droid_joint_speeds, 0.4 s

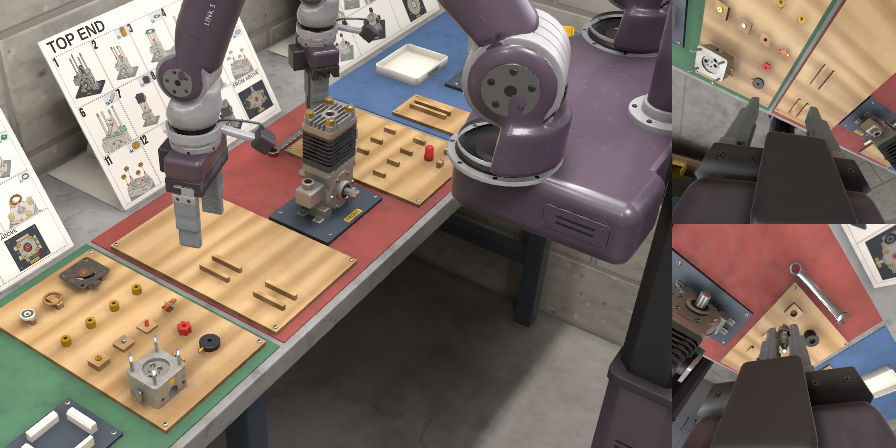R joints -8 59 24 59 0 38 -47, 553 -118 973, 0 0 -100, 82 -57 0, 18. L joints 20 35 26 97 0 22 1, 422 317 1034, 0 0 -100, 34 -94 0, 68. Torso joints 897. Base. Camera -291 1036 1771, 46 -66 -59, -82 -58 2

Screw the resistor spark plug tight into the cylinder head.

[-0.15, -0.59, 0.09, 0.43, 0.01, 0.06, -1.80, 0.91, 0.00, 0.00, 0.00, 0.00, 0.00, 0.00, 0.00, 0.28, 0.000, 0.000, 0.000, 0.000]
